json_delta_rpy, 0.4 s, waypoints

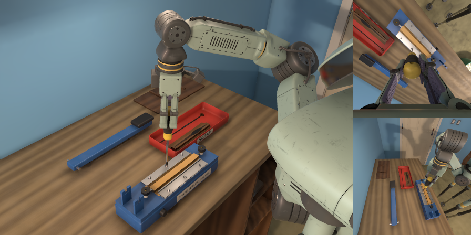R 576 138 244, 1 0 -100, -87 49 -1, 31. Base. Camera -89 557 793, 68 -46 -57, -53 -84 4

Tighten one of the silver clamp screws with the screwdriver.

{"arm": {"position": {"x": 1.1, "y": 1.2, "z": -7.0}, "rotation": {"roll": -0.5, "pitch": 0.2, "yaw": -29.7}, "grip": 0.18}, "base": {"forward": 0.1, "left": 0.0, "turn_left": 0.0}}
